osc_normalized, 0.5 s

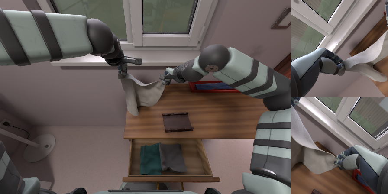R 534 -91 1045, 9 27 -96, 100 1 10, 0, tips 14 40 103, 20 44 106, 2 38 104, -10 38 102. L 533 94 1101, 0 0 -100, -100 -1 0, 0, tips 13 -39 102, 16 -50 105, 3 -47 104, -11 -45 102. Base. Head 0 50. Camera 132 -1 1420, 64 0 -77, 0 -100 0

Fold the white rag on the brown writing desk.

[-0.023, -0.020, 0.196, -0.351, 0.103, 0.167, 1.00, -0.002, -0.006, 0.004, 0.000, 0.000, 0.000, 0.000, 0.000, 0.000, 0.000, 0.000, 0.000, -0.021, 0.008, -0.061, -0.007, -0.008, -0.258, 1.00, 0.000, 0.000, 0.000, 0.000, 0.000, 0.000, 0.000, 0.000, 0.000, 0.000, 0.000, 0.000, 0.000, 0.000, 0.000, 0.000, 0.000]
